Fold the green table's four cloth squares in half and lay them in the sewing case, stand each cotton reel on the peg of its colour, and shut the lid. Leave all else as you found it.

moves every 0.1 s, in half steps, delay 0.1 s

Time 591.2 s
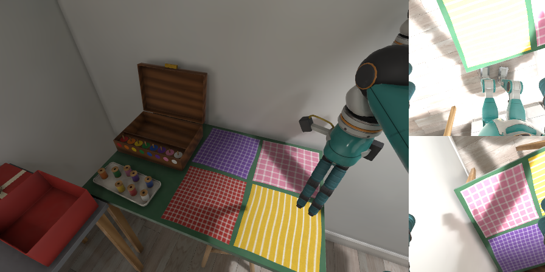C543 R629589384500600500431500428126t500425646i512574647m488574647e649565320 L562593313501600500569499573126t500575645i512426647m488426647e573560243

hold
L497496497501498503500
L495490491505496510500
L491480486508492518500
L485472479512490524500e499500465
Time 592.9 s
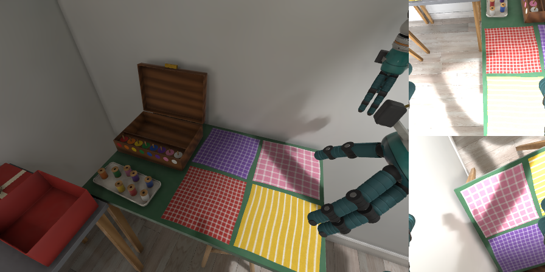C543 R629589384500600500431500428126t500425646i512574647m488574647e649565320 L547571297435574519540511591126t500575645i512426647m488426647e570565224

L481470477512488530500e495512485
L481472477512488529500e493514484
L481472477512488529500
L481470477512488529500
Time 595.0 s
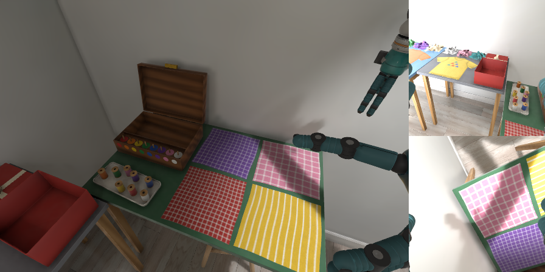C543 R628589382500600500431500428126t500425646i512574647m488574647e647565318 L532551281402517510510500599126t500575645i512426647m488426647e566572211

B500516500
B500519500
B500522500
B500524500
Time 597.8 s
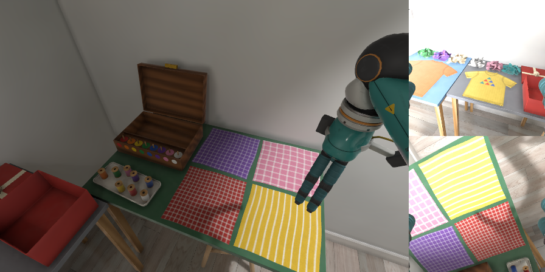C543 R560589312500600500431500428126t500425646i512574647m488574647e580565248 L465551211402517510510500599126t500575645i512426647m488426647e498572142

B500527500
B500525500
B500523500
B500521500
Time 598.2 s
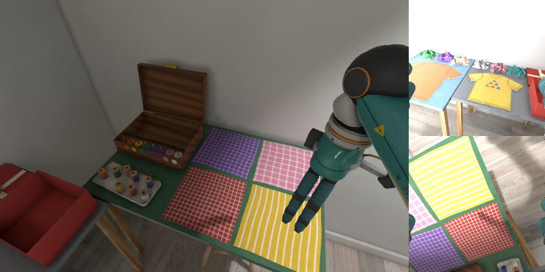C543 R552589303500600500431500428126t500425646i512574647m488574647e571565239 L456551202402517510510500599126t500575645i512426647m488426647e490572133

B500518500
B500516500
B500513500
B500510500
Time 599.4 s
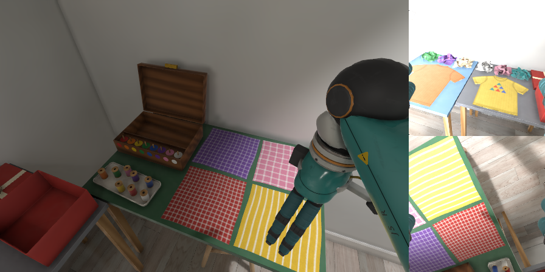C543 R544589295500600500430500428126t500425646i512574647m488574647e562565231 L447551195402517511512500599126t500575645i512426647m488426647e480572126

B515513484
B517516481
B519518479
B522520476
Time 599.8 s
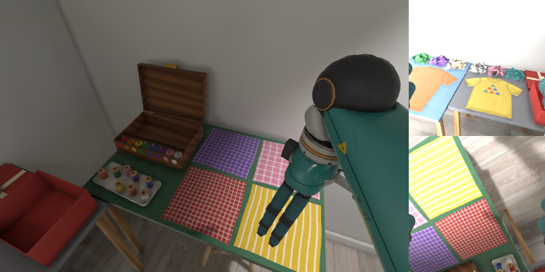C543 R541589298500600500427500432126t500425646i512574647m488574647e557565234 L440551203403517516516500599126t500575645i512426647m488426647e469572132

B524522473
B526524470
B529527468
B531528466
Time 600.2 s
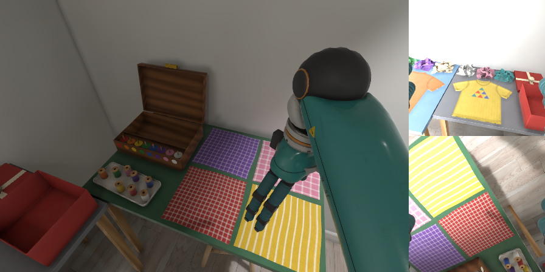C543 R537589304500600500422500438126t500425646i512574647m488574647e548565238 L429551217404517524524500597126t500575645i512426647m488426647e453572144

B532530464
B534531463
B536533461
B538533459
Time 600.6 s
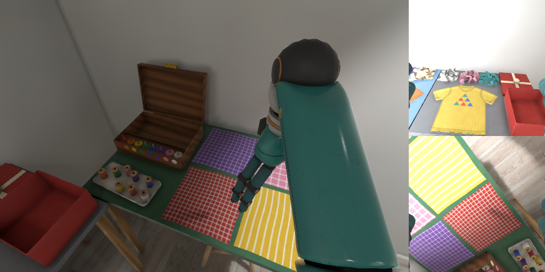C543 R533589311500600500415500447126t500425646i512574647m488574647e536565245 L416551236407517534534500594126t500575645i512426647m488426647e432572161

B539535457
B540536456
B540536455
B542537454
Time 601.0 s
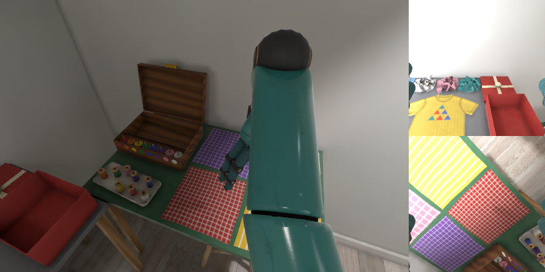C543 R529589321500600500409500458126t500425646i512574647m488574647e524565255 L403551262412517545546500589126t500575645i512426647m488426647e409572185

B542538454
B543538453
B543538453
B544539452
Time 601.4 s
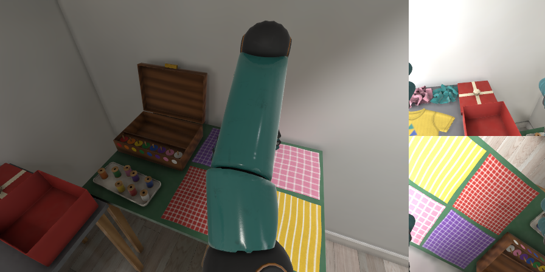C543 R525589333500600500404500473126t500425646i512574647m488574647e509565271 L392551295421517558559500581126t500575645i512426647m488426647e384572222

B543538453
B543538453
B542538454
B542537454
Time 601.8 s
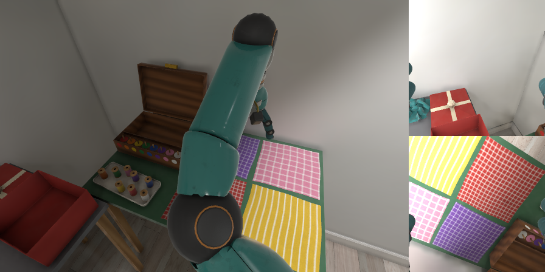C543 R524589345500600500401500487126t500425646i512574647m488574647e499565285 L387551326430517569570500571126t500575645i512426647m488426647e368572255

B541536455
B540536457
B538535458
B537534459
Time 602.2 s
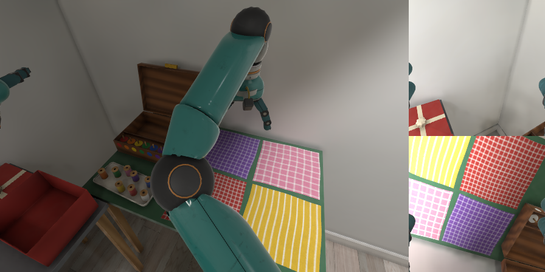C543 R525589355500600500400500498126t500425646i512574647m488574647e493565296 L386551352438517577578500562126t500575645i512426647m488426647e360572280

B536532460
B534531462
B532529464
B531528466
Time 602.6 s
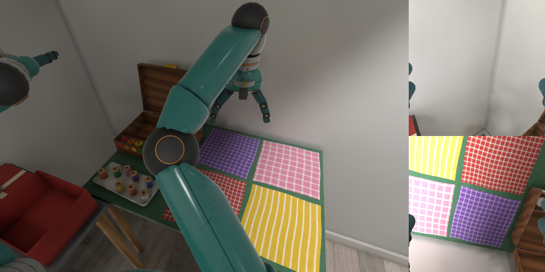C543 R526589366500600500401500512126t500425646i512574647m488574647e487565314 L388551382449517584586500551126t500575645i512426647m488426647e353572316

B529526469
B526524471
B523522474
B521520476
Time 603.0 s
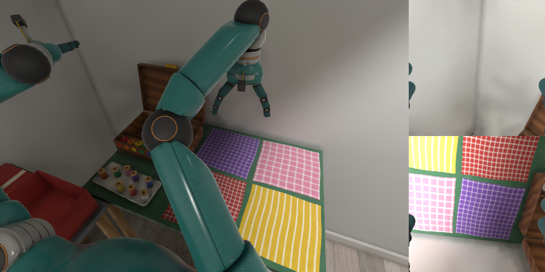C543 R528589373500600499402500520126t500425646i512574647m488574647e485565322 L392551400456518588590500544126t500575645i512426647m488426647e351572334

B519517479
B517515482
B514513484
B511511487
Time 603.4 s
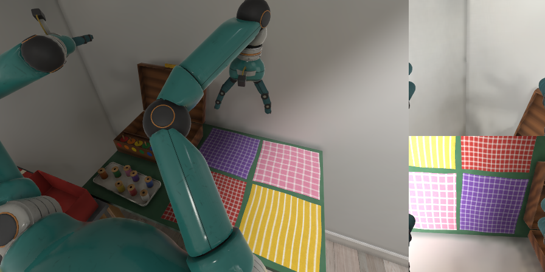C543 R530589378500600500404500526126t500425646i512574647m488574647e483565330 L396551414462517591592500538126t500575645i512426647m488426647e351572351

B508508490
B506506493
hold
hold
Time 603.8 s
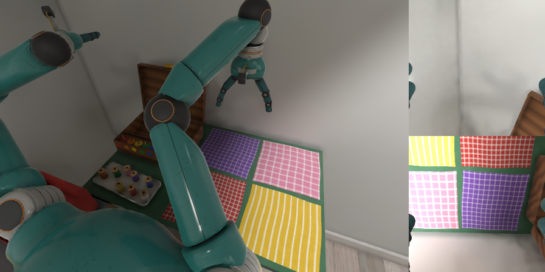C543 R531589380500600500404500530126t500425646i512574647m488574647e483565334 L398551420465517592594500535126t500575645i512426647m488426647e351572359

hold
hold
hold
hold
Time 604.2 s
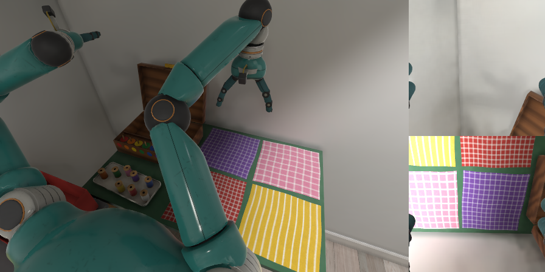C543 R531589380500600500404500530126t500425646i512574647m488574647e483565334 L398551420465517592594500535126t500575645i512426647m488426647e351572359

hold
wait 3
R502500501
R504502500503498499500
R506502500503496499500e498508506
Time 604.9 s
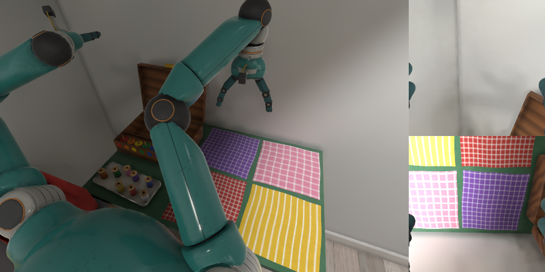C543 R531589380500600500404500530126t500425646i512574647m488574647e483565334 L398551420465517592594500535126t500575645i512426647m488426647e351572359

R506502500503496499500e499512508
R508502501503494497500e500510506
R510502502503494497500e500512506
R513502501504492495500e499512508
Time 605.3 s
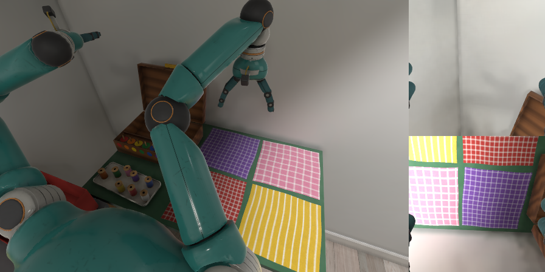C543 R533589380501600502404501526126t500425646i512574647m488574647e483566335 L398551420465517592594500535126t500575645i512426647m488426647e351573359

R513502501506490496500e496514509
R513502501507490494500e497518512
R514500503507488494500e499522513
R514500503507486492500e499520513
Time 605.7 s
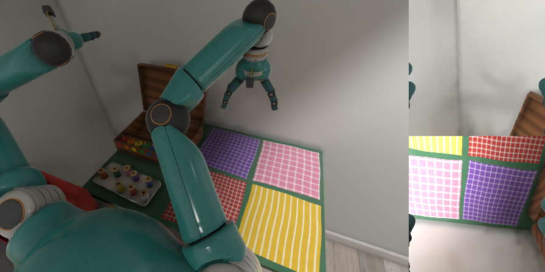C543 R536589380504600506402503520126t500425646i512574647m488574647e482570337 L398551420465517592594500535126t500575645i512426647m488426647e351572359

R514498501508486490500e496522511
R514498501507484488500e496524511
R512496503508482486500e494524510
R511494504510480485500e492526510
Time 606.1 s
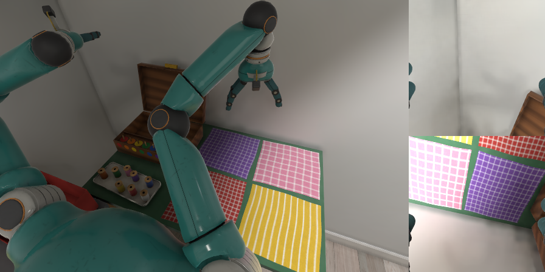C543 R539589381512598513401511508126t500425646i512574647m488574647e481576340 L398551420465517592594500535126t500575645i512426647m488426647e351572359

R511492504510478485500e497532514
R509490506510474480500e495534513
R504488506509472478500e493536512
R500484506509470476500e492536510
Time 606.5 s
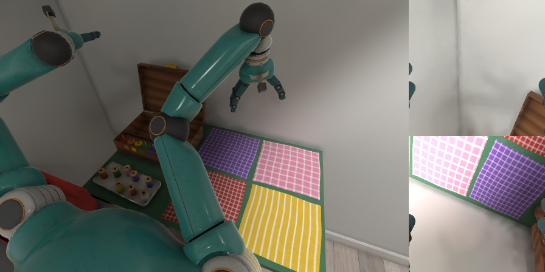C543 R541587382520596522403522494126t500425646i512574647m488574647e480581342 L398551420465517592594500535126t500575645i512426647m488426647e351572359

R497482507508468473500e492538510
R493480508508466469500e490542509
R488478508509464467500e489540506
R482478508508462464500e491544507
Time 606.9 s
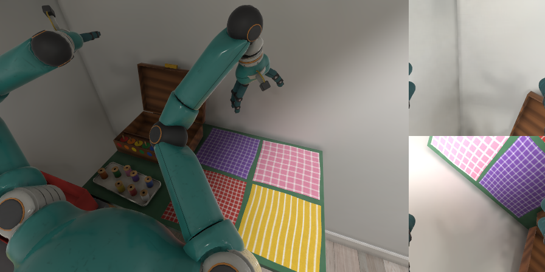C543 R541583384532588534413542473126t500425646i512574647m488574647e478589344 L398551420465517592594500535126t500575645i512426647m488426647e351572359

R480474507505464461500e494548509
R485472500505472459500e497542507
R504472491504488463500e510542513 Le501506503
R528472477504512467500e531538521 Le499504502
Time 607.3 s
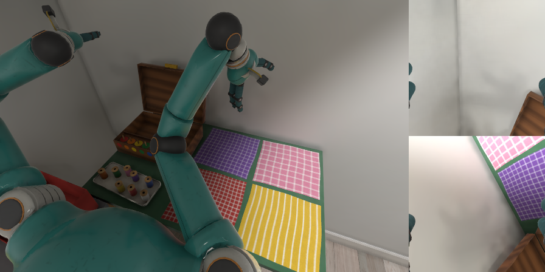C543 R538577385547574548441567456126t500425646i512574647m488574647e478601347 L398551420465517592594500535126t500575645i512426647m488426647e351573359

R554470461508536473500e548536525
R569470445512554475500e560540528
R570468435517566474500e575540527
R561468432518570471500e579542524
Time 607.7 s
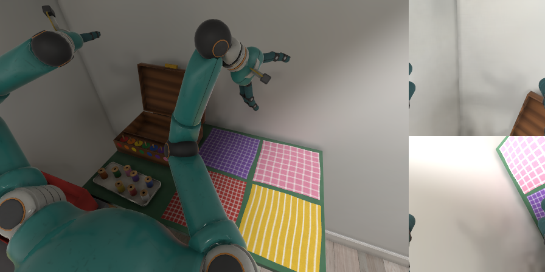C543 R550570375574558534447581477126t500425646i512574647m488574647e491609352 L398551420465517592594500535126t500575645i512426647m488426647e351573359

R544468431520568465500e579546518
R526474435520566460500e583554513
R509470439521562452500e588554506
R492478450519558447500e586558499
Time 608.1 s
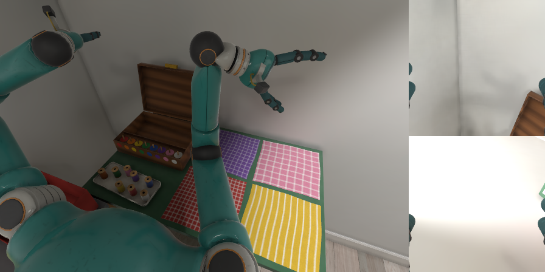C543 R558563361594535502465593509126t500425646i512574647m488574647e504617355 L398551420465517592594500535126t500575645i512426647m488426647e351572359

R476484458519554441500e586558493
R460494469517548436500e588560485
R447506481514540430500e590560477
R436516492513532428500e586554472
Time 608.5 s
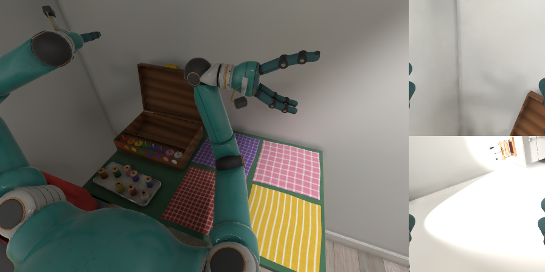C543 R553558351594495466515595527126t500425646i512574647m488574647e523630353 L398551420466517592594500535126t500575645i512426647m488426647e351573359

R425526499512524425500e581548467
R418526500515510424500e574528469
R412520494518494426500e563504475
R409510486523480430500e551480486
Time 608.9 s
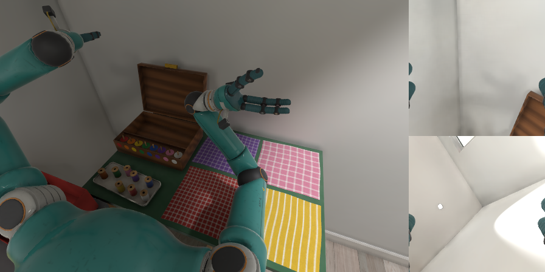C543 R534562350568447449572563530126t500425646i512574647m488574647e543639345 L398551420465517592594500535126t500575645i512426647m488426647e351573359

R412508483524472432500e542464493
R417514481524468434500e541456495
R427520482518466438500e540454492
R437528484513464439500e539456489
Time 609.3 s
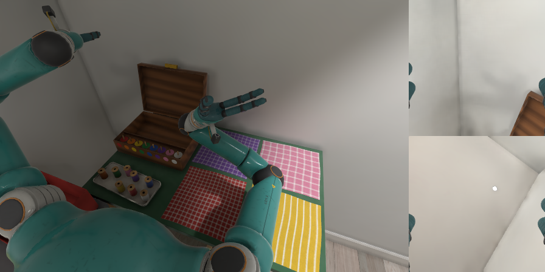C543 R517564347549428450583521551126t500425646i512574647m488574647e550633344 L398551420465517592594500535126t500575645i512426647m488426647e351573359

R448536486509466439500e540456486
R458544488504468441500e539456483
R466548482504474446500e540454479
R471554465515494452500e536450480
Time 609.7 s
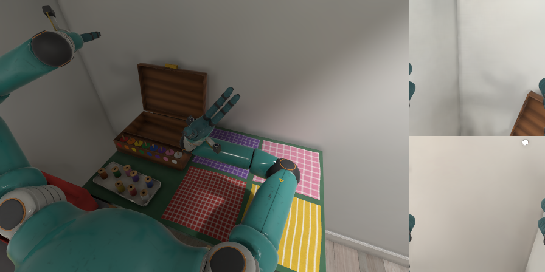C543 R505572344525414456567482572126t500425646i512574647m488574647e558624341 L398551420465517592594500535126t500575645i512426647m488426647e351573359

R472562444534522464500e531444480
R479568434552542482500e524448483
R485570438562546496500e519450484
R492574450565542504500e511454487
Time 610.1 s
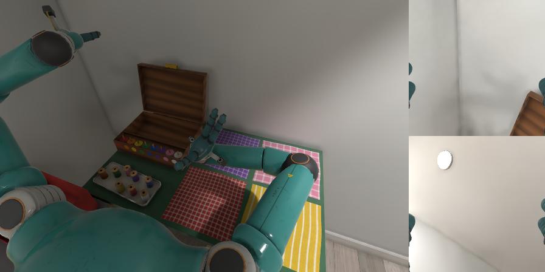C543 R498585333495422438566451557126t500425646i512574647m488574647e565613336 L398551420465517592594500535126t500575645i512426647m488426647e351573359

R501580460568536507500e512456485
R512586470569528510500e513460484
R520588482568520512500e510462485
R529588492566512513500e508464486
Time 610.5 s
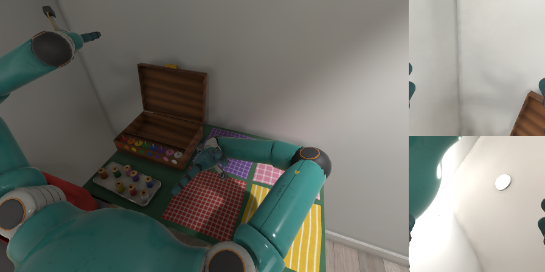C543 R498606323475464410578438503126t500425646i512574647m488574647e569602332 L398551420465517592594500535126t500575645i512426647m488426647e351573359

R537586499564506512500e508466484
R545578505562500507500e510462480
R550570509557494497500e511464478
R549562511556492483500e512464475
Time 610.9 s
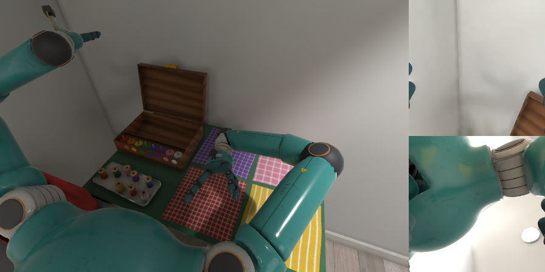C543 R505623323473501404582447476126t500425646i512574647m488574647e570596329 L398551420465517592594500535126t500575645i512426647m488426647e351572359

R547550512554496467500e517466468
R541538512551504453500e522468461
R531526510546512447500e522474461
R522516511542518448500e518476464
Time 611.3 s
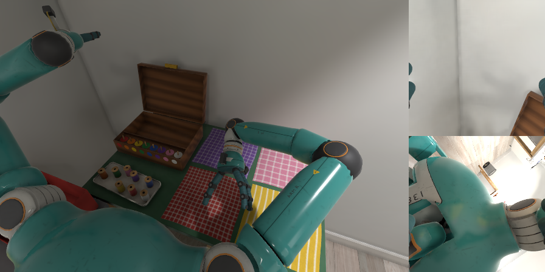C543 R517636325481548414566441453126t500425646i512574647m488574647e575588320 L398551420465517592594500535126t500575645i512426647m488426647e351573359

R515510512537522454500e514480469
R512506513535526460500e511484472
R509504514534526464500e514486471
R509502516533528470500e514490471
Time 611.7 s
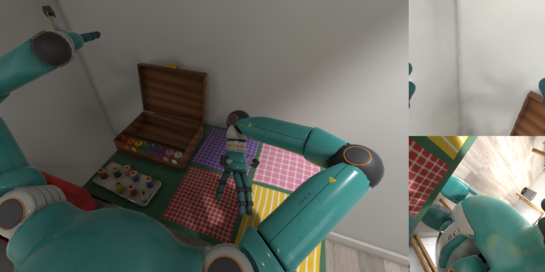C543 R520638328488571431539439431126t500425646i512574647m488574647e577585315 L398551420465517592594500535126t500575645i512426647m488426647e351573359

R508500518532528474500e514490471
R507496520531528476500e509490476
R507494520530526479500e509490476
R507494520528526483500e509492476
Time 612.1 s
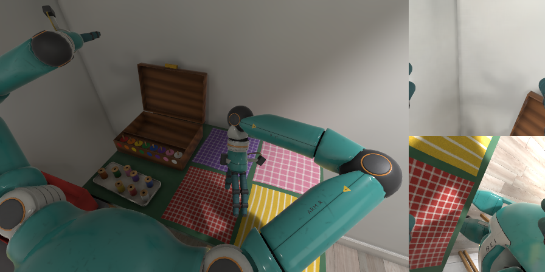C543 R522639333493588452510453412126t500425646i512574647m488574647e580583309 L398551420465517592594500535126t500575645i512426647m488426647e351573359

R507494520527526485500e509494478
R505492519526524489500
R504490517525522491500
R504490517523520492500
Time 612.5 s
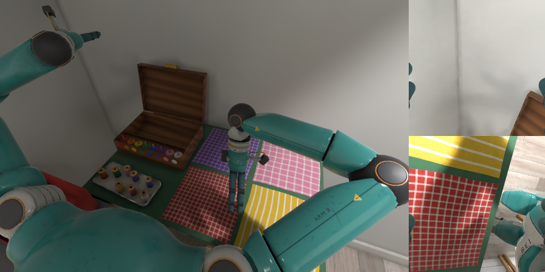C543 R524637337496596472488472405126t500425646i512574647m488574647e581581304 L398551420465517592594500535126t500575645i512426647m488426647e351572359

R503490514519518495500
R503492514519516497500
R502492511517516496500
R502492511514514497500
